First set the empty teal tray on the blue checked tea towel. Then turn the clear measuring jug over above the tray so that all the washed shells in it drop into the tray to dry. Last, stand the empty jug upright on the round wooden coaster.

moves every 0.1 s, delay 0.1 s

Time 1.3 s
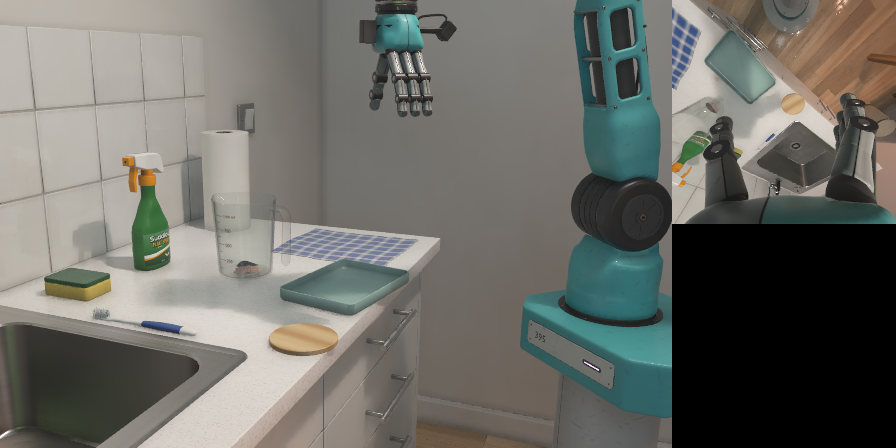C513 R520511497501600500538500408106t500436622i519562623m500562623r481562623

hold
R500506503500499499500t500503500i500496500m500496500r500496500
R500517507500498498500t500507500i500493500m500493500r500493500
R500527512500496497500t500510500i500490500m500490500r500490500
R500535515501493498500t500511499i500490499m500490499r500490499
R500541518501490499500t500510499i500489499m500489499r500489499
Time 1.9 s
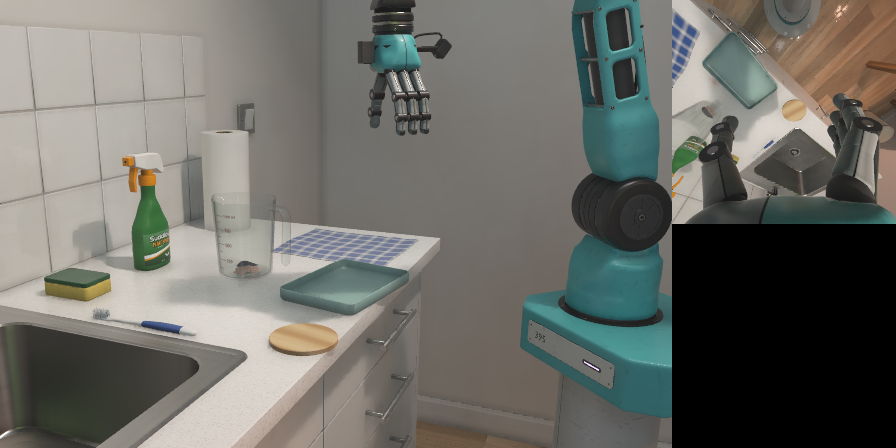C513 R520520501504600500543499410095t500444622i519554624m500554624r481554624

R500543519500488501500t500508500i500489500m500489500r500489500
R500545519500486503500t500506500i500489500m500489500r500489500
R501545519500485504500t500505500i500489500m500489500r500489500
R501544518501485504500t500506500i500488500m500488500r500488500
R500545518502484505500t500508499i500488500m500488500r500488500
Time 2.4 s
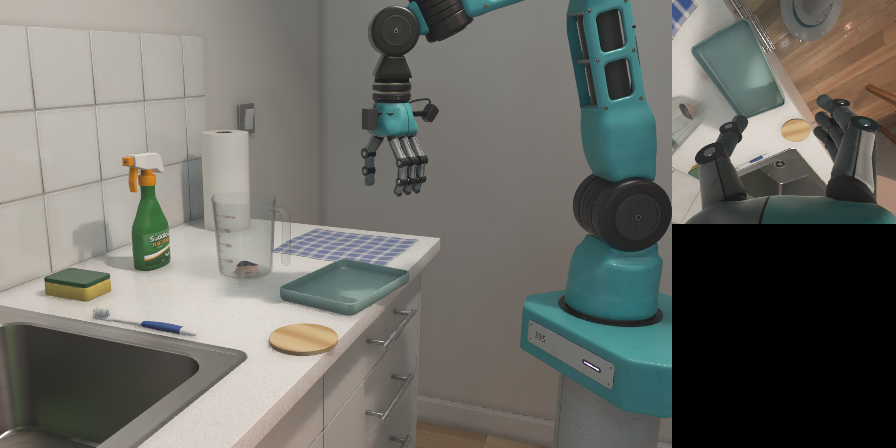C513 R520545511500600501564501423069t500454622i519538623m500538623r481538623

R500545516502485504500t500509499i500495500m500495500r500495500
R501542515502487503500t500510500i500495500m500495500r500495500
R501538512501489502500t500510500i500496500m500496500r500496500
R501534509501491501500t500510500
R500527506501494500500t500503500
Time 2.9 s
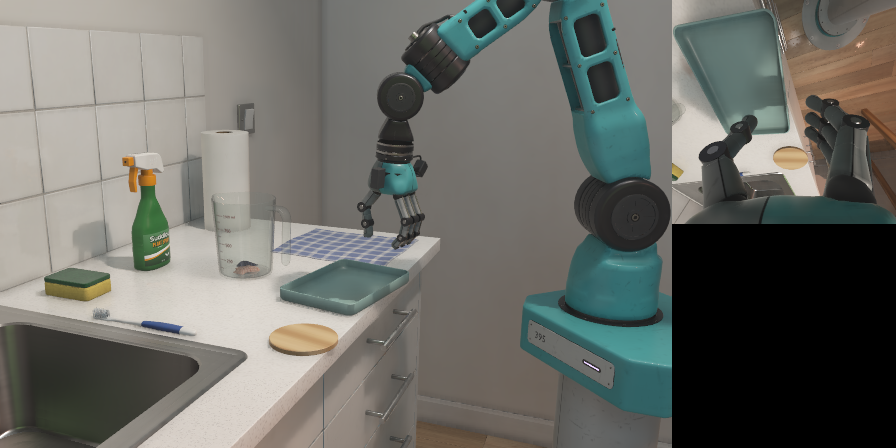C513 R520568519494600503581506442048t500465622i519528623m500528623r481528623

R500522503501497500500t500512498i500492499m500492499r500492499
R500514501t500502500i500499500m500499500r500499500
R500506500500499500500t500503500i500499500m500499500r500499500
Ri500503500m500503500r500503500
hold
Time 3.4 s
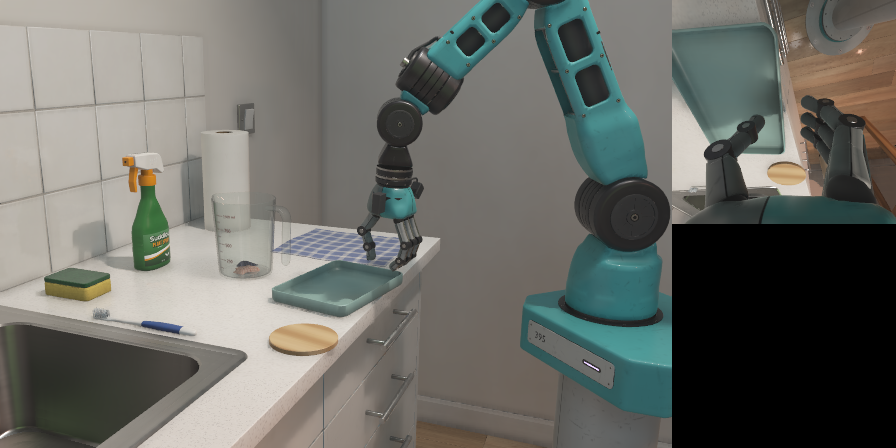C513 R520576520494600504584507446038t500472621i519524623m500524623r481524623

Ri500502500m500502500r500502500
R499500499
R493500496
R487502493500501500500
R483504490
